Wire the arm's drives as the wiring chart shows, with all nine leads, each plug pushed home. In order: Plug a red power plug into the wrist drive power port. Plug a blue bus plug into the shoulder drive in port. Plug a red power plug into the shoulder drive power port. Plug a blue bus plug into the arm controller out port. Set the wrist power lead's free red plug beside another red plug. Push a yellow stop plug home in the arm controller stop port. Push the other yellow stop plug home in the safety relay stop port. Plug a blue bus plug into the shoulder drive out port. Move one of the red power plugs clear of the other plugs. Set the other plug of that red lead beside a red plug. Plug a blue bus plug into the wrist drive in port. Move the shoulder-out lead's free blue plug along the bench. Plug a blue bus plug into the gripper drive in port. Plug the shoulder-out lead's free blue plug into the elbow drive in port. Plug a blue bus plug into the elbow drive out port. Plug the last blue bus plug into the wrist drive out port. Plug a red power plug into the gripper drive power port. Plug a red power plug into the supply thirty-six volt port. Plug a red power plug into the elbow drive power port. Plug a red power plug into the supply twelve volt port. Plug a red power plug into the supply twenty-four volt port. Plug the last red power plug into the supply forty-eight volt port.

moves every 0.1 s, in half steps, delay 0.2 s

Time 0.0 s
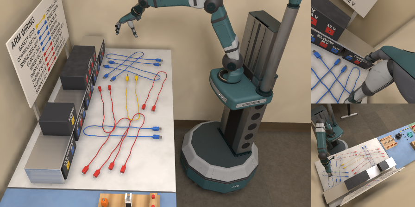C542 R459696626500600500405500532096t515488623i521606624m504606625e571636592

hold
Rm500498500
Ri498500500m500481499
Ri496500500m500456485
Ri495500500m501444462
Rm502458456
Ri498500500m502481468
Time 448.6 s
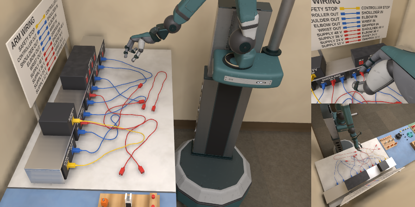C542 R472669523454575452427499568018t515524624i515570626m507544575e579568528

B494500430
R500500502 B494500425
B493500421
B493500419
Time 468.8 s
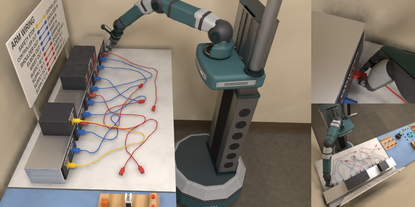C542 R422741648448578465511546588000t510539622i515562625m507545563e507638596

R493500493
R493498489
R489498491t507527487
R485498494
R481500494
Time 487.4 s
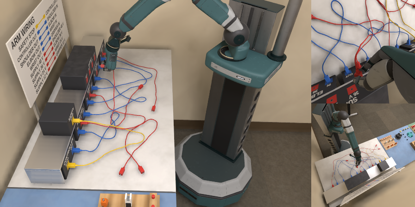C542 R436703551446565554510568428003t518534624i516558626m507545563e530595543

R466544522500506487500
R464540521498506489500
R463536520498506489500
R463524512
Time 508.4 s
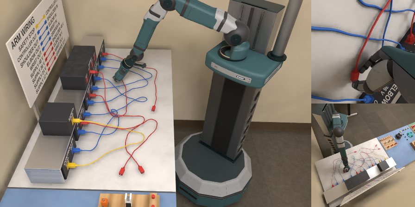C542 R445747593462558572449552432015t516525624i516564624m507544568e517621565

R500500500i498511501m500499504
R500484500m500500502
R500464500i499509501
R502450501i500500501
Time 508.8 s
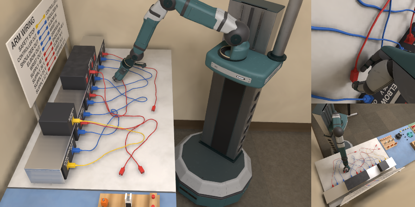C542 R445746593462558572449552432018t515524624i514571625m506543574e517621565

R502446501i501494500
R500452503i501492500
R498460503
R499478502
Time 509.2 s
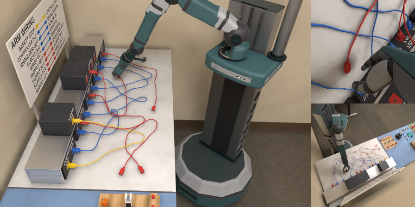C542 R445736593462558572449552432020t515524624i515574626m506544574e520613564

hold
hold
hold
hold
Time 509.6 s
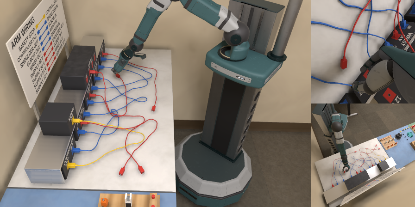C542 R445732593462558572449552432018t515524624i515570626m506544574e522609563

R502494501
R500482500e500482500
R500466500e500466500
R500454500e500456500
R500446500e504450498
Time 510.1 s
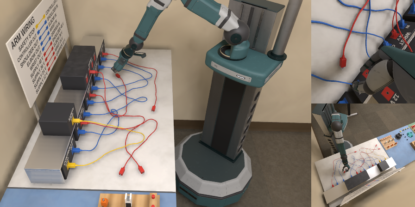C542 R445729593462558572449552432018t515524624i515570626m506544574e522608563

R500452500e503454500
R500460500e500460500
R500462500e500460500
R500460500e500460500
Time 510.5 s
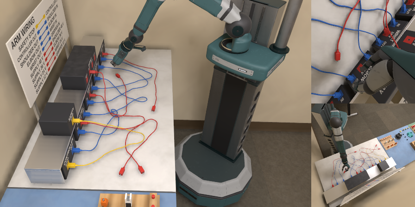C542 R445719593462558572449552432018t515524624i515570626m506544574e523598563

R502470501e496468502
Re493484502
R500500500
hold
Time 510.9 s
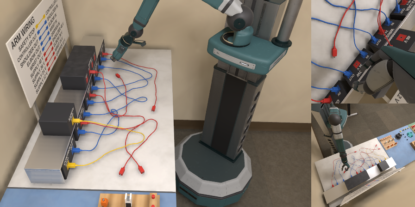C542 R445712593462558572449552432018t515524624i515570626m506544574e522590563

R500496500500500500500
hold
R507498498497504500500
R532496484488514506500
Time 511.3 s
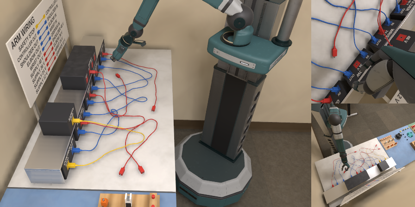C542 R445712593462558572449552432018t515524624i515570626m506544574e522590563

R560494470479526512500
R582490461471536516500
R592490457465542516500
R597490457462544517500
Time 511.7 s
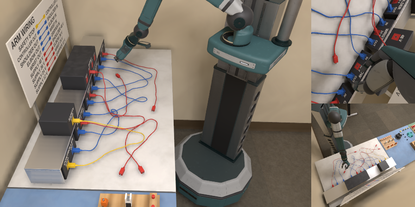C542 R454711589468564570437541434018t515524624i515570626m506544574e524586562

R597490457462542517500
R593490459464540518500
R588492463466538515500
R573494469470530513500
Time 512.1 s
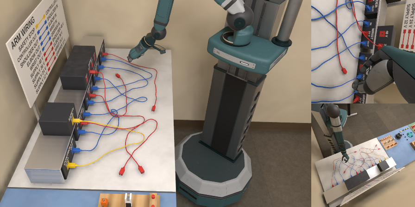C542 R475709579480578559415516450018t515524624i515570626m506544574e530577560

R554494478478522509500
R528498489489512504500
R508500499496504502500
hold
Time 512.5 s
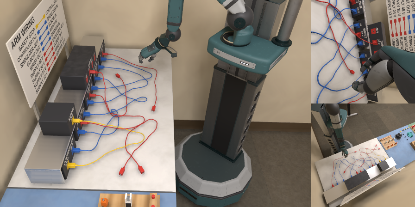C542 R489708573484587547406500467018t515524624i515570626m506544574e534573559

R500500500
B502500500
B510500500
B525500500
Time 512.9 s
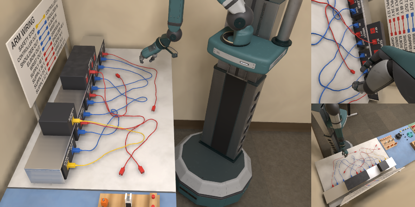C542 R490708573484587546405499468018t515524624i515570626m506544574e534573559

B540500501
B551500501
B554500501
B550500501
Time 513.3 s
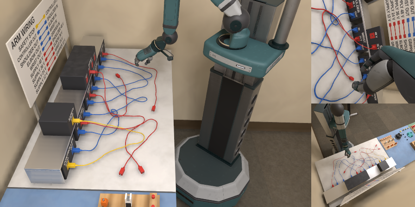C542 R482708563483587546405499467018t515524624i515570626m506544574e528573551

B539500501
B524500500
B510500498
B506500491
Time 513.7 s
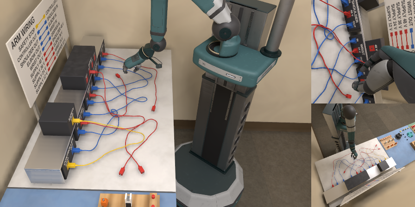C542 R469709548484587546406500467018t515524624i515570626m506544574e514573536

B510500480
R497500498 B517499467
R497502498 B524499455
B529499446
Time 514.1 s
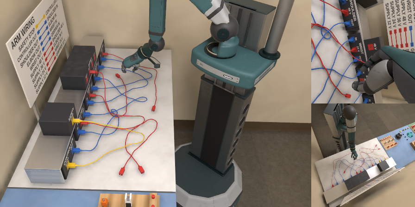C542 R467708550485587547404499471018t515524624i515570626m506544574e512573534

B534498438
R499500502 B538497429
B540497425
B541497424
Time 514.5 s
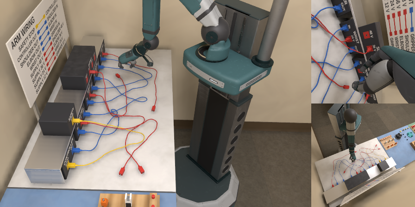C542 R463708560493587549401499488018t515524624i515570626m506544574e505573537

B542497422
B543497422
R500500500500500500500 B541497425
B538497430
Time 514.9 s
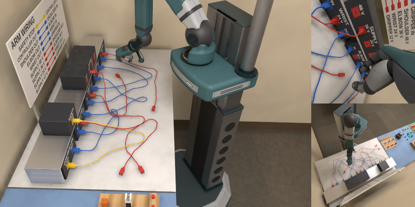C542 R460708575505587549401499511018t515524624i515570626m506544574e495573542

B534498437
B529498447
R500500500 B524498455
R500500500 B519499466
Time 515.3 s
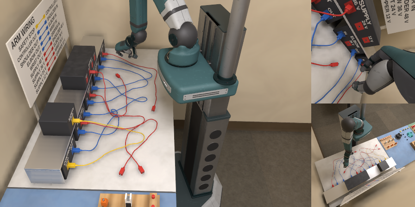C542 R460708587515587547405500531018t515524624i515570626m506544574e488573549

B512499480
B505499491
R502498498
hold
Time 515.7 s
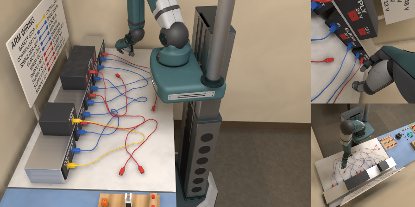C542 R460709593519587545408500539018t515524624i515570626m506544574e484573553

hold
hold
R502510500493518515500 B500500500
R504520502487536531500
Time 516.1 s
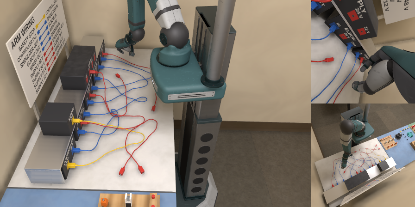C542 R461708593519587545408499539018t515524624i515570626m506544574e484573553

R502524502485542539500
R502524502485542539500
R504524502485540539500
R506526501485540539500
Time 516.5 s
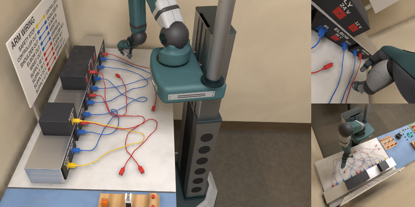C542 R461713593508594533422485561018t515524624i515570626m506544574e483577557

R508528499483540540500
R506528499486538541500
R506526499486538541500
R506528499486538543500
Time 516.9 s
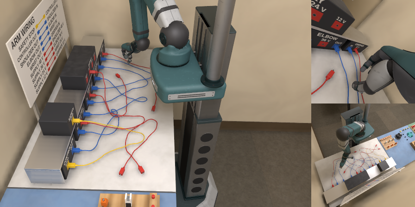C542 R461718592488597522449475583018t515524624i515570626m506544574e482585563

R508528499486538543500
R508528499486536543500
R506528499486536543500
R506530499484534546500
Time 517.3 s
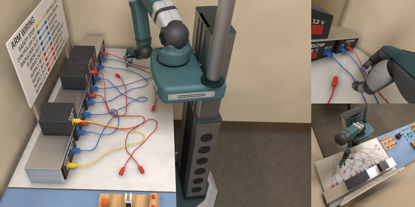C542 R461724592463591518483474595018t515524624i515570626m506544574e481596569

R506532497484534546500
R508532497486532547500
R508532497486532547500
R506530497486528545500
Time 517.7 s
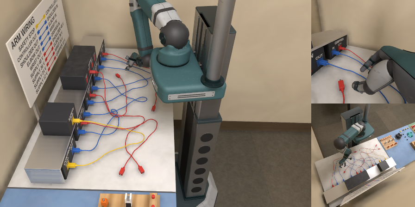C542 R461730592440577520514486598018t515524624i515570626m506544574e480609574

R504518498490518527500
R502506500497506510500
hold
hold
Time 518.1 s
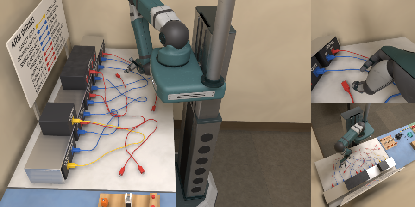C542 R462734591425562525532500595018t515524624i515570626m506544574e479621577

R480512506500494496500t500497500i500502500
R461524509497490494500
R451528512497488494500t500498500
R451530512497488494500
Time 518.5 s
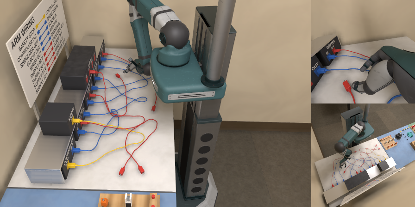C542 R459736592425562523530500596019t515523624i515571626m506544574e479621577

R459536510499490494500
R468542507500492496500
R484540503
R494532501
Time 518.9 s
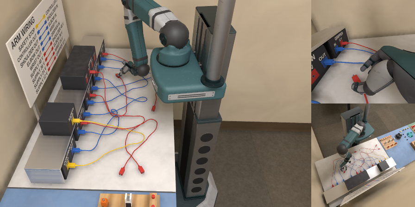C542 R449743594426565517522500598021t515522624i515572626m506544574e474624574

R496518496500498500500
R492506495
R485504489500496500500
R481504486500494500500t499499500
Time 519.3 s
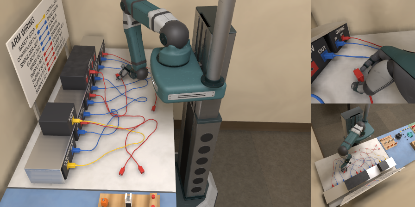C542 R447749594426566515520500598021t516522624i515572626m506544574e472630574

R485502489
R494502495498498498500
Rt498498500
hold
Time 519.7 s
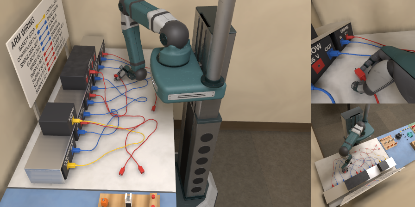C542 R445749592426565513517499598021t516523624i515573626m506544574e470631572

Rt498504500i499494499
Rt499504500
Ri500494500
R500504500t499504500i500496500
Rt499504500i500496500
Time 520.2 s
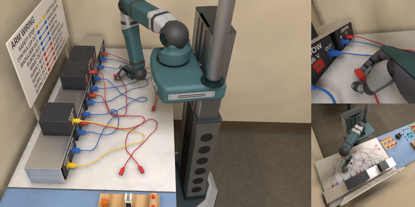C542 R445749592426566513517500599018t516524624i515570625m506544574e470630572

Ri500495500
Rt499504500i500495500
Rt499504500i500495500
Rt499504500i500494500
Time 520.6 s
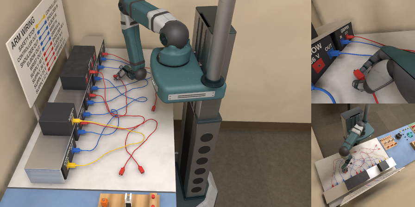C542 R444749592426566513517500599013t516527624i516566626m506544574e470630572

Rt499505500i500493500
Rt499505499i500493498
Rt501517494i503481493m500500498
Rt502528488i505472486m500500497
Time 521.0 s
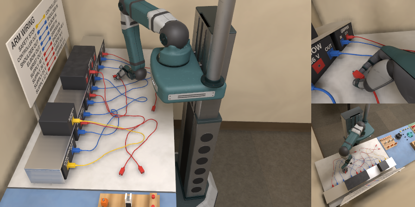C542 R445749592426566513517500599008t516531625i516563627m506544574e470630572

Rt503532485i506471484m500500497
R500502500t502531486i505470485m500500497
Rm500500497
R500502500i506470485m500500497
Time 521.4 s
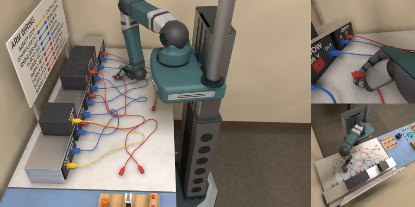C542 R444749592426566513517500599003t517534624i516559625m506544571e470630572

Rm500500497
hold
R498502500m500500497
hold
hold
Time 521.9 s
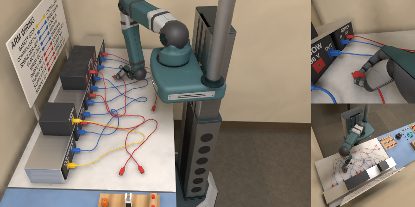C542 R444749592426566513517500599002t516534624i516559625m506544567e470630572

Rm500500497
hold
hold
hold
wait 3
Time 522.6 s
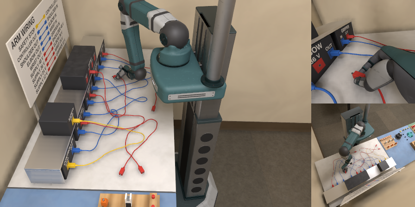C542 R444749592426566513517500599002t516534624i516559625m506544563e470630572

R500500500
R500484500500500500500
R500468500t503527488i506472487m500501500
R500460500t502520492i504478491m500501499
R500462500t502513496i503485495
R500476500
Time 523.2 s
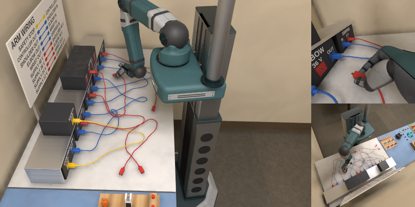C542 R444744592426566513517500599003t516535624i516560625m506545563e470627572

hold
hold
hold
hold
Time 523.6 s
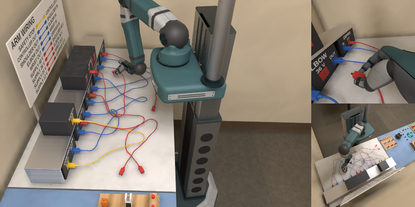C542 R444740592426566513517500599004t515534624i517560626m506545562e470622571

hold
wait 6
Rt503514496i501486495m500500501
hold
R494498503502498498500
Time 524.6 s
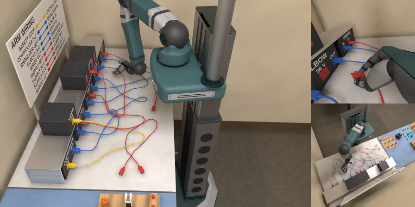C542 R444740592426566513517500599004t515533624i517560625m506545562e470622571

R476496504509488491500
R459494508515480485500
R451494508517478483500
R453494508517478484500
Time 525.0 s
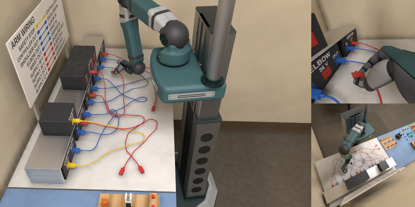C542 R441740592428568512511495599004t517533624i516560625m506545563e469621571

R457494508517480486500
R462496505515484489500
R478498502509490493500
hold
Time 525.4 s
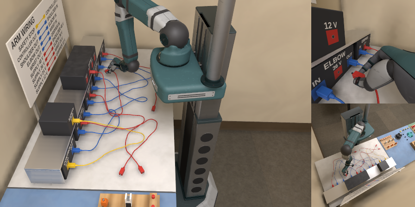C542 R432739594434575510495482598004t517533624i516560625m506545563e466619567

hold
hold
hold
hold
hold
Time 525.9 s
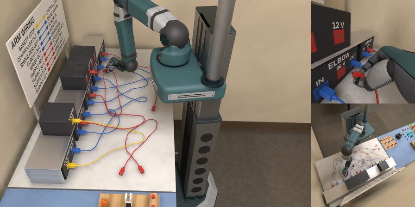C542 R430739594436576510492480598004t517533624i516560625m506545563e465619567

hold
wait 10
R498502498510494497500
R494506499522490496500
R492510497528488496500
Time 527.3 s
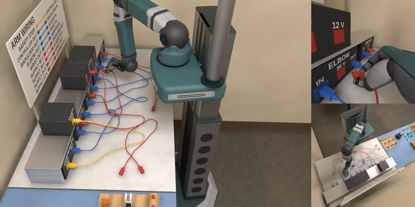C542 R430739594436576510492480598004t517533624i516560625m506545563e465619567

R492510497530488495500
R488508497528488498500t500514495
R482508498524490498500
R476506498514492499500
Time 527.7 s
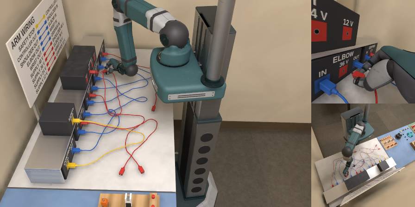C542 R429741594437575519483463591004t517533624i516560625m506545563e463626566

R476500500
R484498499500498500500
hold
R500500500500500500500
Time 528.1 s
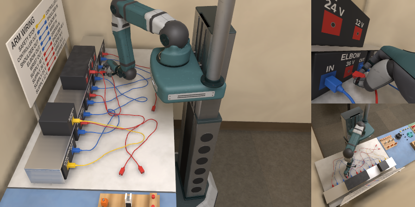C542 R424742594436573524478453585004t517533624i516560625m506545563e461630565

hold
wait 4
R498502500498500502500
R496504500496502504500
R494502501498500504500
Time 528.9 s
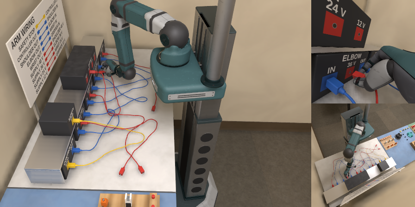C542 R424742594436573523478453585004t517533624i516560625m506545563e461630565

R492500501
R492500501
R492500501
R492500503
